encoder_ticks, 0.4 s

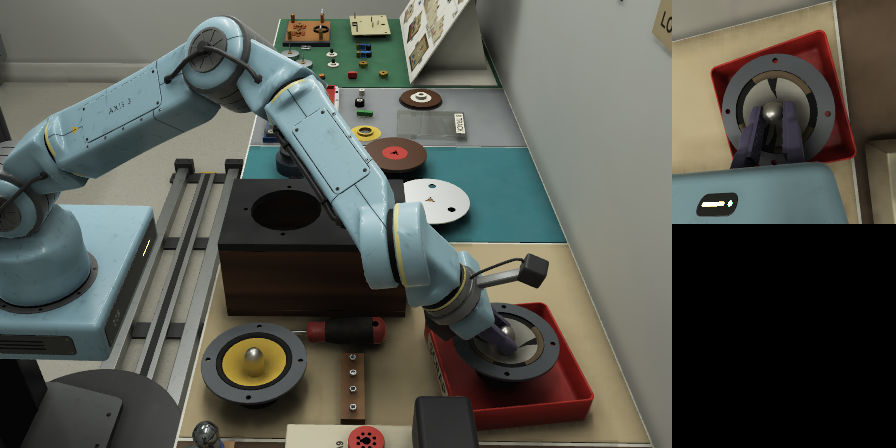R joints -1 56 -53 77 74 62 82, 741 -261 72, 68 3 -73, 5 -100 1, 21. Torso joints 382. Base. Camera 570 -805 641, -3 80 -60, 100 4 -1
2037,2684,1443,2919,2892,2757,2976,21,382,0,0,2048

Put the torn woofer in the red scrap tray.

2038,2687,1449,2926,2903,2752,2965,0,382,0,0,2048
